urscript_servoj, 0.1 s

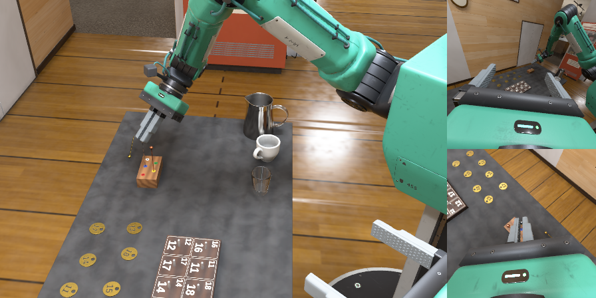R joints 135 20 115 121 106 67 -152, 400 -633 122, 70 -5 -71, 6 -99 13, 6. L joints 62 16 -21 92 -72 75 -34, 611 24 406, -7 -100 -7, -100 7 -3, 110. Torso joints 538. Camera 966 166 830, -57 -54 -61, -69 72 1
servoj([2.3627, 0.3414, 2.0063, 2.1125, 1.8431, 1.1656, -2.6443]) # right
rq_move(240) # right
servoj([1.0907, 0.2856, -0.3615, 1.6022, -1.2555, 1.3122, -0.6007]) # left
rq_move(0) # left
set_torso([0.538])

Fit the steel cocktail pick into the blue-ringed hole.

servoj([2.3517, 0.3518, 2.0155, 2.1109, 1.8556, 1.1663, -2.6579]) # right
rq_move(242) # right
